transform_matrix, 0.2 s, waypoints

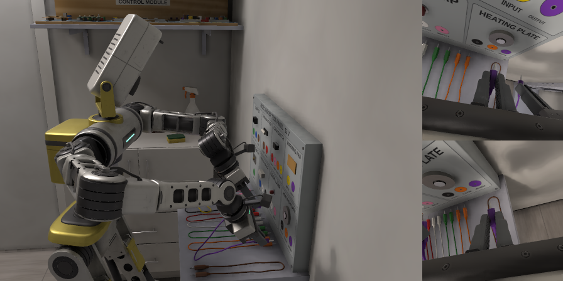R 524 -197 121, 51 34 -79, 22 -94 -27, 11. L 502 -101 172, 60 -4 -80, 23 -95 22, 11. Base. Camera 492 -1059 685, -11 94 -32, 99 12 1
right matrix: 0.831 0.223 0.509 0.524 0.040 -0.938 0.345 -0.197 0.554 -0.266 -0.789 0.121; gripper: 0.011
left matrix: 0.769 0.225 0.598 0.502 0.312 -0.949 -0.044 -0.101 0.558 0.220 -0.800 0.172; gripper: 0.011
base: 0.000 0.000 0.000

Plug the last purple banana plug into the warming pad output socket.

right matrix: 0.846 0.214 0.489 0.540 -0.037 -0.890 0.454 -0.171 0.532 -0.402 -0.745 0.103; gripper: 0.000
left matrix: 0.754 0.208 0.623 0.527 0.370 -0.918 -0.141 -0.112 0.543 0.337 -0.769 0.214; gripper: 0.000
